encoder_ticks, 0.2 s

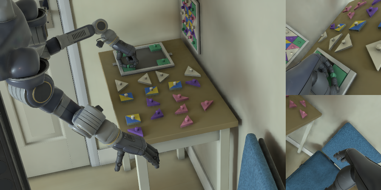R joints -36 36 91 133 -4 -111 -64, 342 -318 92, 0 0 -100, 100 0 0, 96, tips 15 -12 123, 21 106 124, 4 106 125, -13 107 122, -28 104 102. L joints 90 50 -75 82 75 -67 -46, 455 436 13, 4 -2 -100, -90 43 -5, 3, tips 17 -33 106, 18 -59 108, 7 -44 70, -10 -41 62, -21 -39 56. Torso joints 528. Base. Camera 226 -1346 1001, 13 83 -54, 97 -21 -9
1635,2457,3085,3556,1999,779,1320,96,15,-12,123,21,106,124,4,106,125,-13,107,122,-28,104,102,3075,2615,1191,2984,2905,1290,1530,3,17,-33,106,18,-59,108,7,-44,70,-10,-41,62,-21,-39,56,528,0,0,2048

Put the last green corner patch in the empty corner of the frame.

1635,2457,3085,3556,1999,780,1320,96,15,-12,123,21,106,124,4,106,125,-13,107,122,-28,104,102,3076,2613,1190,2983,2905,1291,1528,2,17,-33,105,18,-57,107,7,-43,71,-10,-41,62,-21,-39,56,528,0,0,2048
